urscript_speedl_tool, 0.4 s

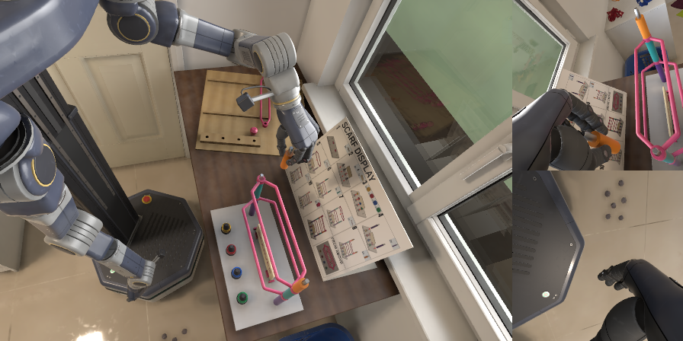R -346 1192 211, -76 58 29, 40 78 -48, 96, tips 15 -12 123, 21 106 124, 4 106 125, -13 107 122, -28 104 102. L 144 565 389, -2 100 1, -71 -2 70, 12, tips 15 -33 124, 21 -59 126, 4 -59 125, -13 -52 122, -28 -54 109. Base. Camera 1656, 10 85 52, 99 -12 0

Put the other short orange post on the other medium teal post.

speedl(in_tool([-0.007, -0.003, 0.004, -0.01, 0.01, -0.01]), a=5) # right
rq_move(0) # right
set_thumb([0.000, 0.000, 0.000]) # right
set_index([0.000, 0.000, 0.000]) # right
set_middle([0.000, 0.000, 0.000]) # right
set_ring([0.000, 0.000, 0.000]) # right
set_little([0.000, 0.000, 0.000]) # right
speedl(in_tool([0.016, 0.006, -0.006, 0.01, -0.01, 0.00]), a=5) # left
rq_move(255) # left
set_thumb([0.000, 0.000, 0.000]) # left
set_index([0.000, 0.000, 0.000]) # left
set_middle([0.000, 0.000, 0.000]) # left
set_ring([0.000, 0.000, 0.000]) # left
set_little([0.000, 0.000, 0.000]) # left
set_base([-0.116, -0.065, 0.004])
